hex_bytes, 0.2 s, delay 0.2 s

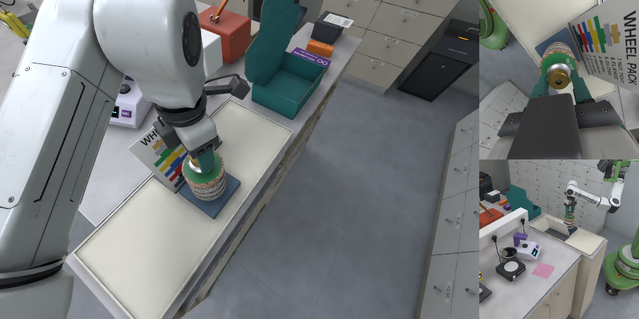R -79 329 199, 0 100 0, -59 0 80, 47. Base. Head 8 60. Camera 520, 0 87 50, 100 0 0

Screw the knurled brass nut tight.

80080080080380078FB8C800800800800800
